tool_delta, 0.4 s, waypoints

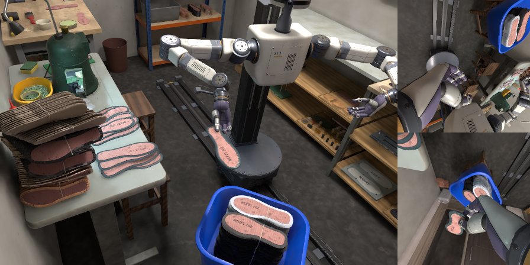R 120 778 921, -7 -3 -100, 11 99 -3, 0, tips 15 40 124, 20 53 125, 4 53 125, -13 48 122, -28 50 109. L 769 787 1154, -99 -3 15, 5 -99 12, 39, tips 15 -20 124, 21 -74 125, 4 -74 125, -12 -74 122, -27 -77 109. Base. Camera 1706, 4 65 76, 100 -6 0

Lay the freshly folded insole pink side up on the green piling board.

R605496475507553504500t506528487i500482492m501490495r500501500l500500500 L500500500500500500501t500500501i500500500m500501500r500500500l500500500 B500500500
